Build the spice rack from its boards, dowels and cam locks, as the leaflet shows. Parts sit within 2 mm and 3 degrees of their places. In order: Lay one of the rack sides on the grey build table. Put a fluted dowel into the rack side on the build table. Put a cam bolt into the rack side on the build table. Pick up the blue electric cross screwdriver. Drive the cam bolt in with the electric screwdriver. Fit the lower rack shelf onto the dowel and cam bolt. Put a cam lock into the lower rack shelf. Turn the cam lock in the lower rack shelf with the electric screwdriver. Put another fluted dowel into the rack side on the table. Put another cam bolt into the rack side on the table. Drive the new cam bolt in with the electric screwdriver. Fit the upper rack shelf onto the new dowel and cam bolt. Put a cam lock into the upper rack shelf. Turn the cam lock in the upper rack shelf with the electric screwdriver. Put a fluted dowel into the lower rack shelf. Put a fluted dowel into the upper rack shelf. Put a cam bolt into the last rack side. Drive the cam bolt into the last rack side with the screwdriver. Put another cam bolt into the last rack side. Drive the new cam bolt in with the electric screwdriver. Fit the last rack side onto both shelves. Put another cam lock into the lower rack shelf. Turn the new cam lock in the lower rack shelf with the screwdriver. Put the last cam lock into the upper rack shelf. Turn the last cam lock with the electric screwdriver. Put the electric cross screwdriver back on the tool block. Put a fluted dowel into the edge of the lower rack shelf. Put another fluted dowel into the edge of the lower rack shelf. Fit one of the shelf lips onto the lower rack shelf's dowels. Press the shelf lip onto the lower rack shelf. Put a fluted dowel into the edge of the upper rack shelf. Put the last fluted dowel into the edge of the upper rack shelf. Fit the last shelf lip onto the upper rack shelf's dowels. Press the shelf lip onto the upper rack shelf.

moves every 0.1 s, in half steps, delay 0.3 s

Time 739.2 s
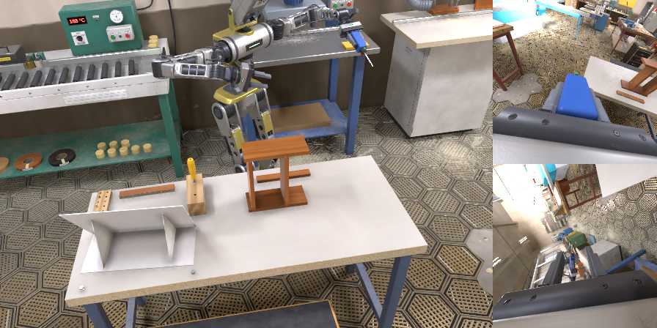C538 R511693639594532511467594508040e396681666 L627696729528541413405500470042e586692842

hold
hold
R500500500
B500500495
B500500483
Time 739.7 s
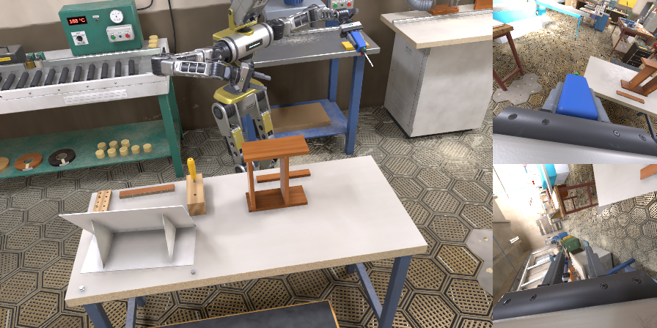C538 R511694637593536508464593500040e396678667 L627696729528541413405500470042e586692842

B500500468
B500500455
R496500499 L498498496 B500500444
B500500436
B500500431
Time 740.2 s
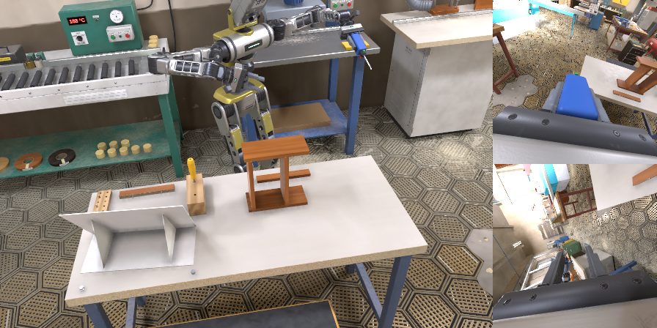C538 R502694636593536501464593502040e391678671 L625696719522541411403500476042e590692836

B500500430
B500500432
B500500438
B500500447
B500500458
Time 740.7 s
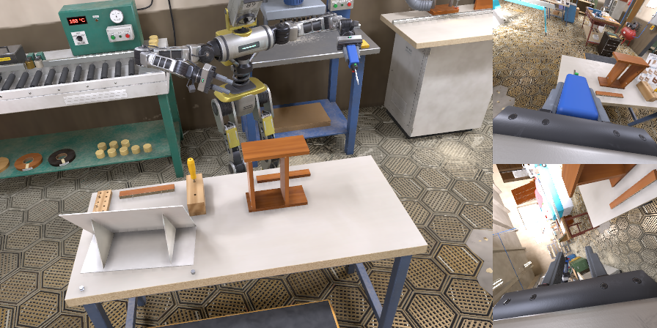C538 R468694634591536478466593511040e370679696 L608697683498541409400500502042e604692806

L502498502 B500500472
R502500500 B500500487
R504500499 L503498505 B503500498
B511500503
R500500498 B520500505
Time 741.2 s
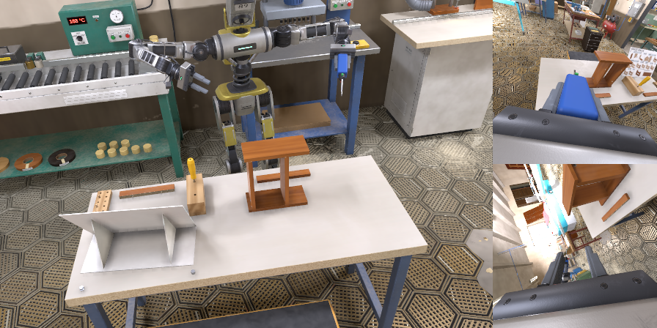C538 R446694638586536463468593517040e359679718 L593696663484541410402500518042e609692783

B530500506
B539500507
B546500509
B552501511
B558501512
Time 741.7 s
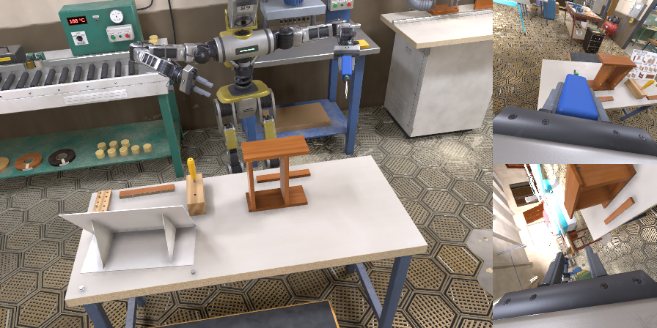C538 R451694628586536464468593516040e362678708 L597696656485541410401500516042e611692776

B562501513
B565501514
B567501514
B567501514
B566501513
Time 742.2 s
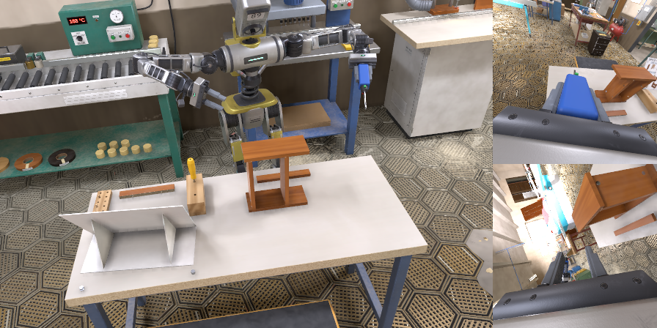C538 R465694600588536468467593515040e373678675 L609696634489541409401500513042e619692753

B563500513
B559500513
B554501512
B548501510
B540500508
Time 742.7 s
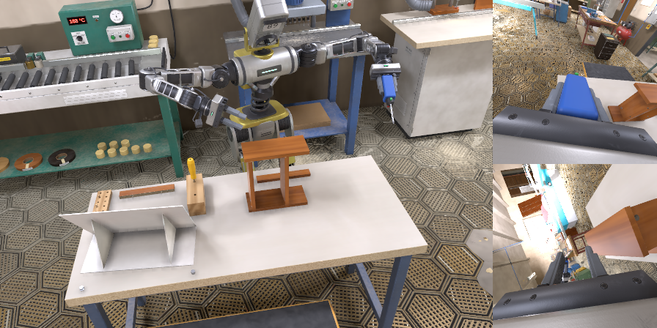C538 R486694560589536473466593513040e388678634 L629697603494541409400500507042e630692725

B532500506
B523500505
B514500503
hold
hold
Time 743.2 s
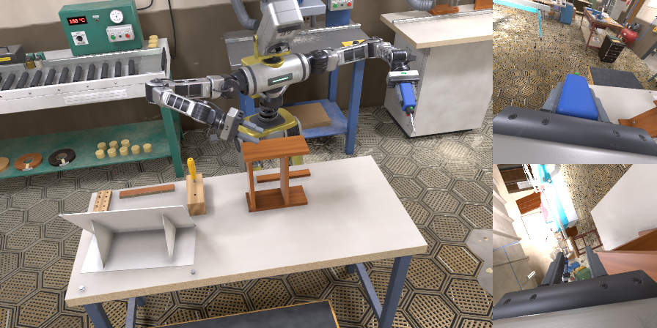C538 R499694538590536476466593512040e400678606 L640697585497541409400500503042e639692707

hold
hold
hold
hold
hold
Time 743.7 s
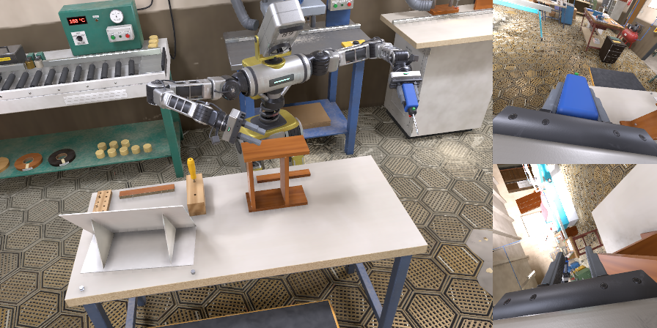C538 R500694537590536476466593512040e402679603 L641696584497541409400500503042e640692704

R495518488494502500489
R490540474487506500500
R481560460483508501500
R478576453478512503500
R472590449473516506500
R467596447472520508500
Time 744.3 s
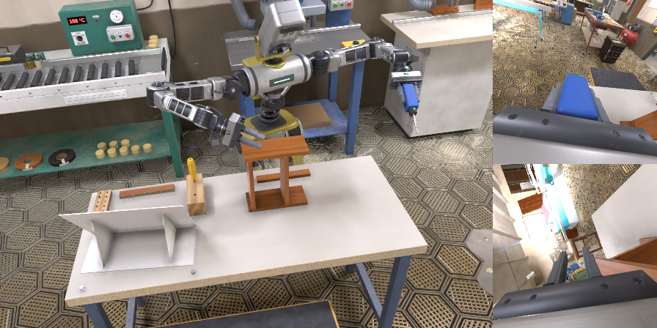C538 R500698534590535473466594508029e402681602 L641696584497541409400500503042e640692704

R461600445474524510500
R460602449475528513500
R462592456480528517500
R462580462483528520500
R461574466485528520500
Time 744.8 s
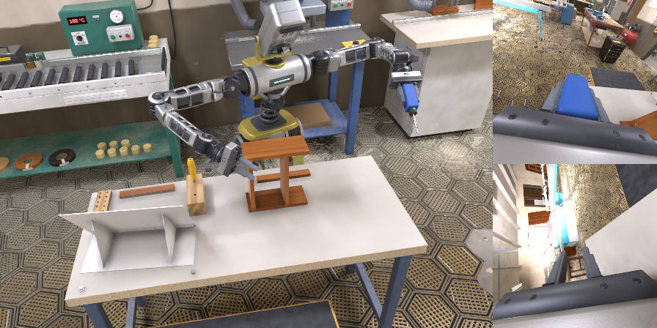C538 R491723519581531451460591492029e401691600 L641696584497541409400500503042e640692704

R459572466489530522500e506540496
R455572464494534525500e511548491
R452574466498536531500e514546488
R451568463499538535500e521544480
R447562464502538539500e527544475
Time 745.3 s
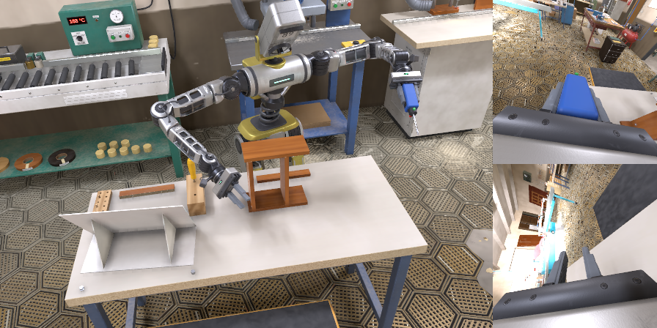C538 R481746508559534426442581491029e403701598 L641696584497541409400500503042e640692704

R445556468507538538500
R445552469510536539500
R443548469512534540500
R438544469514534540500
R433544472514534540500
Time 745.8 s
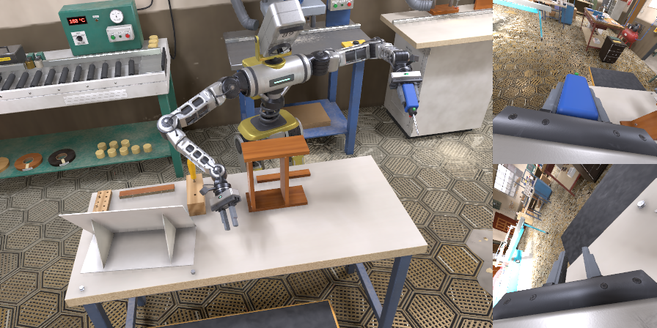C538 R467764498516548414420557517029e409714593 L641696584497541409400500503042e640692704

R431544473515532538500
R429542473515528537500
R436536477513524532500
R447528483511520525500
R468516489506512515500
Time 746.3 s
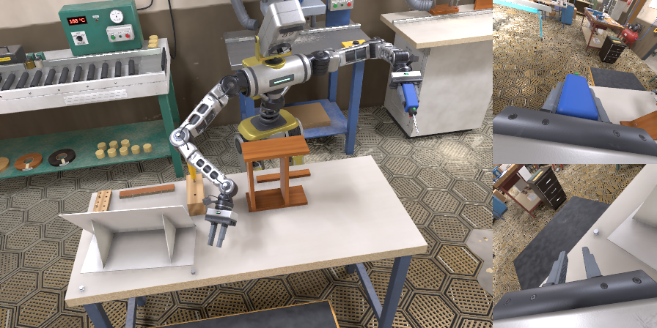C538 R451776491473556422415524546029e421725585 L641696584497541409400500503042e640692704

hold
hold
hold
hold
hold
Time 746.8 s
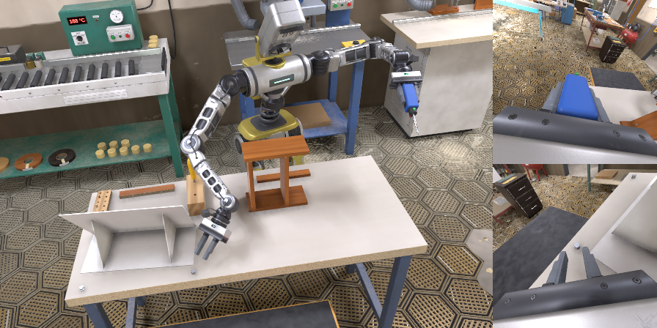C538 R438784486448554434422500562029e431729580 L641696584497541409400500503042e640692704

hold
hold
hold
R497500501
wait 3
R487506487
R475512473
R466516464
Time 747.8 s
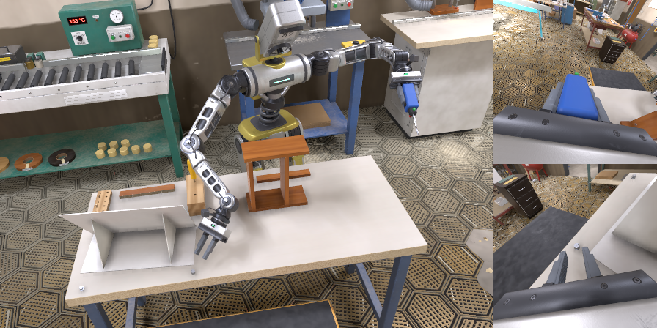C538 R437784486448554434422500562029e430729580 L641696584497541409400500503042e640692704

R464520463
R475526475
R489530488
R495526496
R498518499
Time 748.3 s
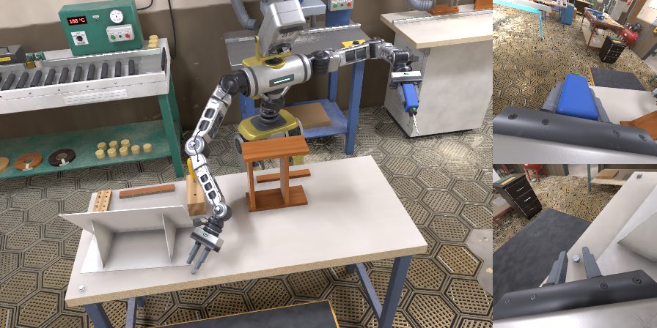C538 R430788478448554434422500562029e435730578 L641696584497541409400500503042e640692704

R500510500
R499504502
hold
hold
R500500500500500500471
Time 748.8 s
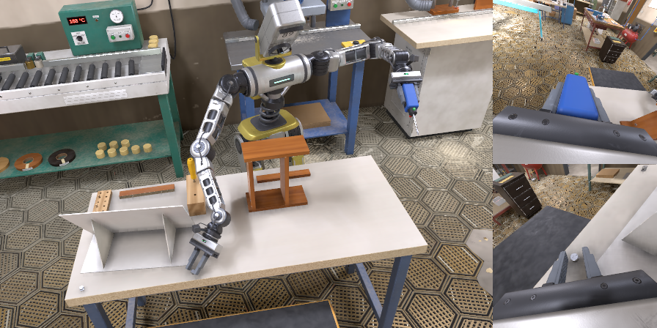C538 R429794477448554434422500562029e440732576 L641696584497541409400500503042e640692704

hold
hold
hold
R500496500
R500476500
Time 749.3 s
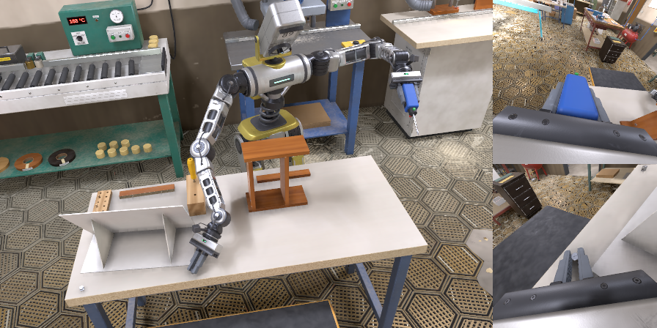C538 R429794478448554434422500562013e440733577 L641696584497541409400500503042e640692704

R503454497497500501500
R523446480491492503500
R547448460482482505500
R567460450475470505500
R580474448474460502500
R582482455480454498500
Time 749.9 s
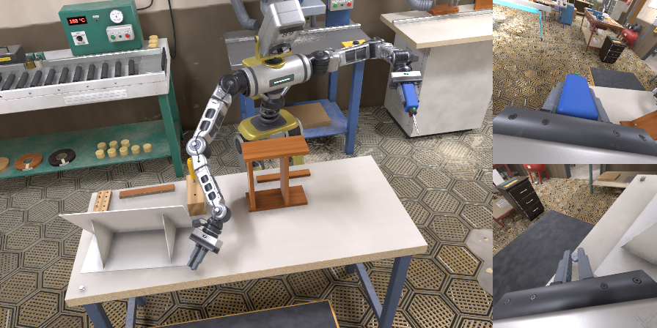C538 R431785476449552431420501560013e437730577 L641696584497541409400500503042e640692704

R581486465485450495500
R578488479490448491500
R573492494498448487500
R567492513507450485500
R558494529513452487500
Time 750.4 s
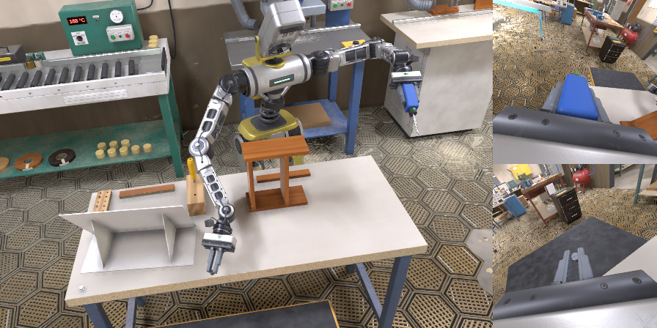C538 R450778464475536410405510530013e440730575 L641696584497541409400500503042e640692704

R544496546518460491500
R530500564523470495500
R509504581527484500500
R492510594528498505500
R472516606523514512500
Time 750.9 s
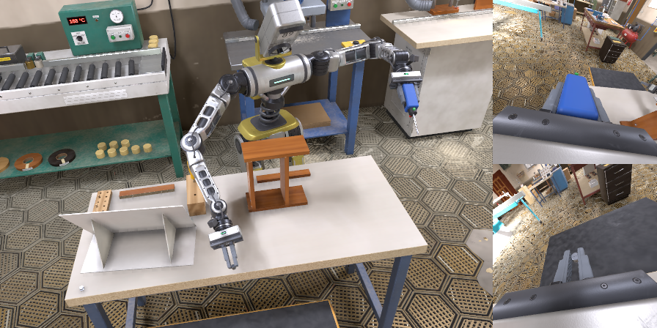C538 R470776468525541412404522483013e430723577 L641696584497541409400500503042e640692704

R459518613520526517500
R452516615515536519500
R448516614508540521500
R446514607499542523500e484496518
R448516603493542521500e493502508
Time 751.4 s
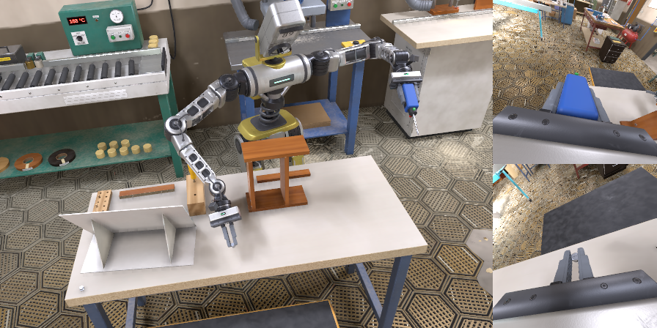C538 R467778494519561423402519491013e415707583 L641696584497541409400500503042e640692704

R456520591486538517500
R463526576486530512500
R476534553489518507500
R486540531494510504500
R493536515499504502500
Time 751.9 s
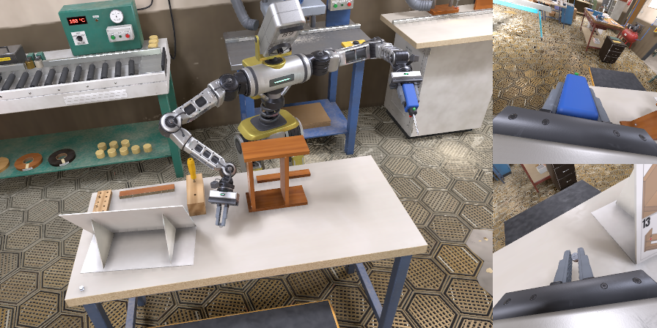C538 R454783523479559422404502527013e411707588 L641696584497541409400500503042e640692704

R499526504
R500518500
R500514500
R500508500
hold
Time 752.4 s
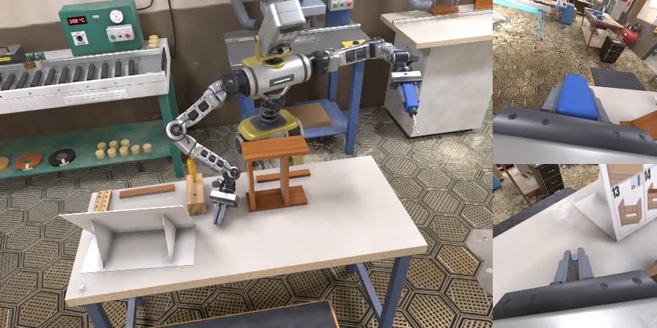C538 R450791531470554421407500536013e414713586 L641696584497541409400500503042e640692704

hold
R500500500500500500517
hold
hold
hold
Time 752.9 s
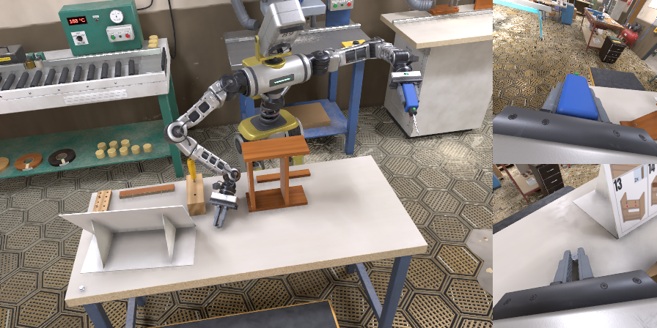C538 R450794531470554421406500535013e415715586 L641696584497541409400500503042e640692704

R500498500
R500490500
R498478499
R496464499
R497454495501502498500
R492458491513510487500
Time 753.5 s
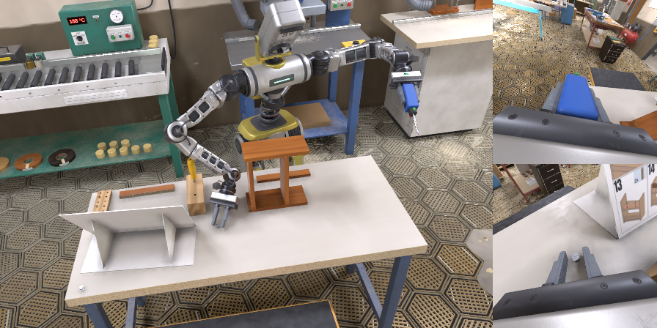C538 R450793531470554421406500535030e415714586 L641696584497541409400500503042e640692704

R489468490525520475500
R487482489526528464500
R488494486523530461500
R488498486521534463500
R490500486520536464500
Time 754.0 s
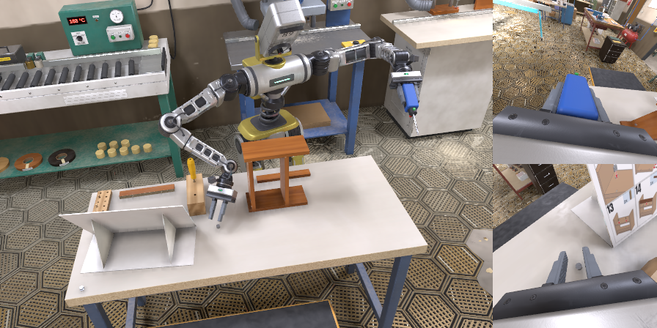C538 R448782529470565430410506543030e409706589 L641696584497541409400500503042e640692704

R495502490523538468500
R502502494526540473500
R508502502526542477500
R512502508528542480500
R514502515530540478500
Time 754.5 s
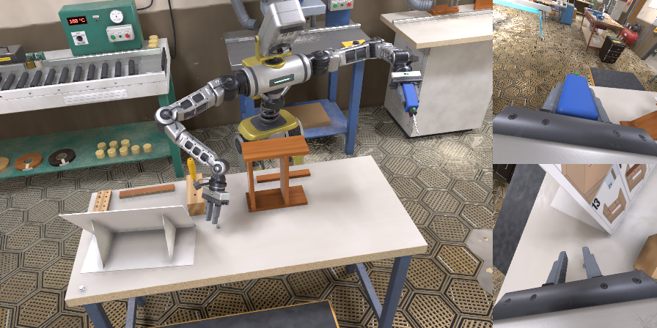C538 R446782526478586455435521573030e408702591 L641696584497541409400500503042e640692704

R517502520531540476500
R517502526528538473500
R514502530523532469500
R506502519513520479500
hold
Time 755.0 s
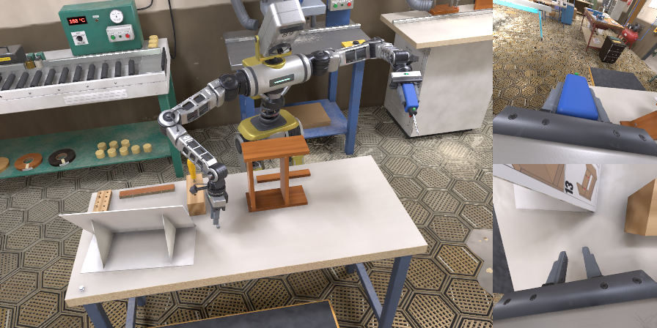C538 R449782528485598484468510594030e412703586 L641696584497541409400500503042e640692704

hold
R500500500
hold
hold
hold
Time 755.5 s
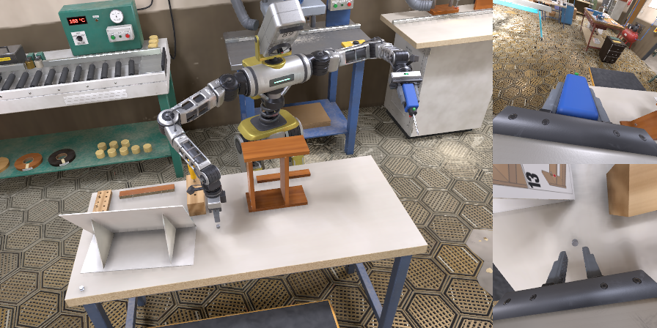C538 R451783532500600500489500599030e411703587 L641696584497541409400500503042e640692704

R500520500500518500495
R499540502500534500500e510506489
R499546502502530501500
R500538500500520500500
R499532502
R500522500
R500512500
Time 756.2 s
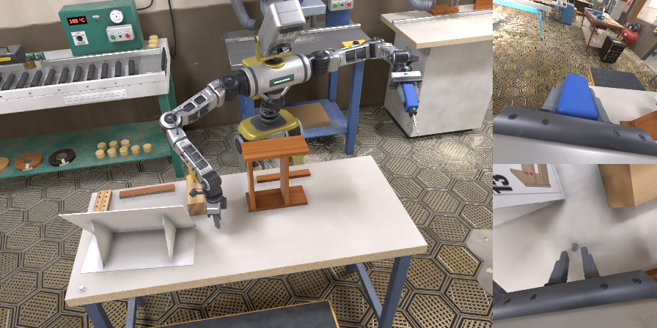C538 R451790532500600500508500600025e412704585 L641696584497541409400500503042e640692704

hold
hold
R500500500500500500476
hold
hold
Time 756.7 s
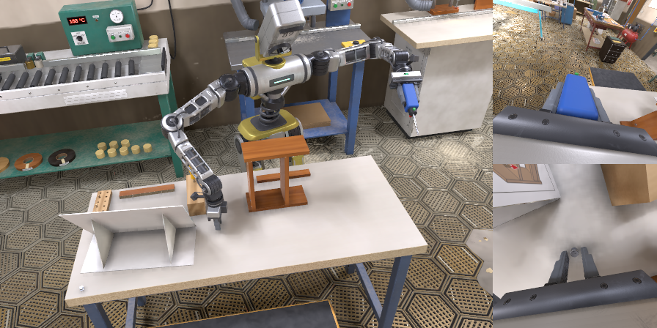C538 R451795533500600500510500599025e414706584 L641696584497541409400500503042e640692704

hold
R500496500
R500474500
R503454497498498499500
R514452483488484498500
R525462468478470497500
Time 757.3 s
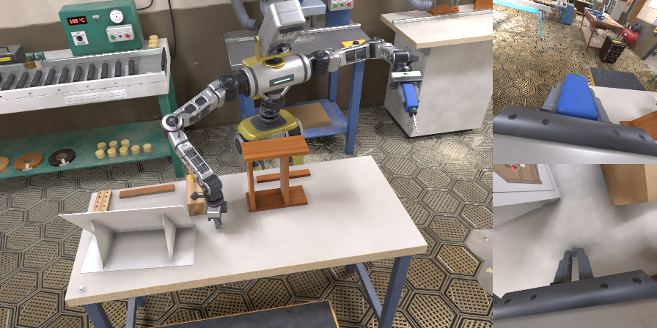C538 R451794533500600500510500599012e414706584 L641696584497541409400500503042e640692704

R533476462470462495500
R538488462465458493500
R541496465465456493500
R540498467465456493500
R542498469465458493500
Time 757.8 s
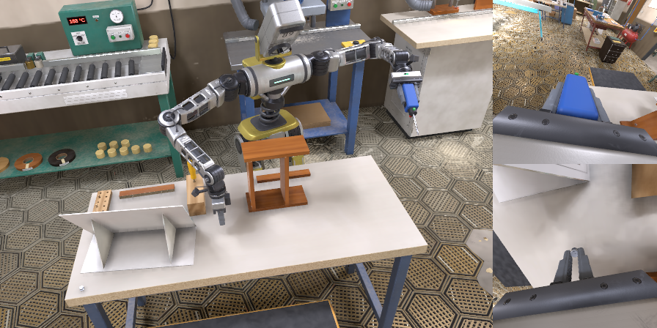C538 R457784525505598482487519597012e411703586 L641696584497541409400500503042e640692704

R538498474465458493500
R536496480463456492500
R533494483463458492500
R532494487462458494500
R528494490464458495500
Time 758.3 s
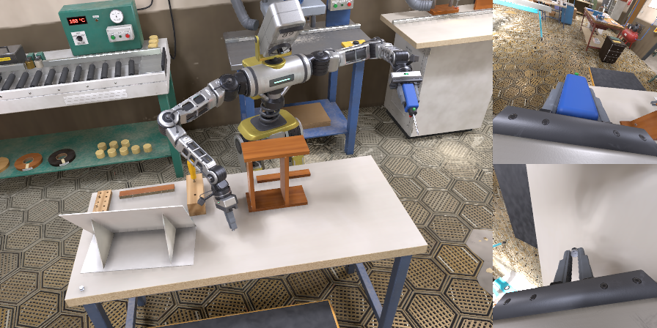C538 R469783517525586456452550572012e410704588 L641696584497541409400500503042e640692704

R525490495464458495500
R521486499462458494500
R518484504461460496500
R517480506459460495500
R513480511460460493500
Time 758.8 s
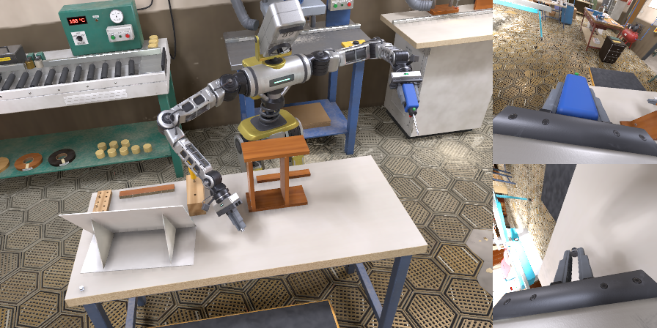C538 R476781514548568444436570531012e409705590 L641696584497541409400500503042e640692704

R512476514460460493500
R506474519460460493500
R503470522460462493500
R501466528460462493500
R498460533458462493500
